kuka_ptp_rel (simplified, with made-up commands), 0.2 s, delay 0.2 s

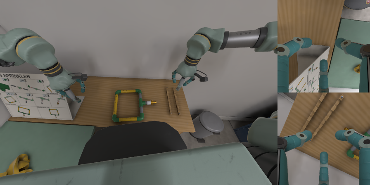R joints 122 53 -126 117 -103 87 125, 432 -286 200, 0 0 -100, 8 100 0, 50, tips 0 -33 146, 29 16 146, -28 17 146. L joints 113 56 -106 124 -110 103 -120, 397 262 230, 0 0 -100, -89 -45 0, 51, tips 0 33 146, 29 -17 147, -29 -17 146. Torso joints 375. Base. Head -7 53. Camera 99 -9 601, 60 -7 -80, -12 -99 0

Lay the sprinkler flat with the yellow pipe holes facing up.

END
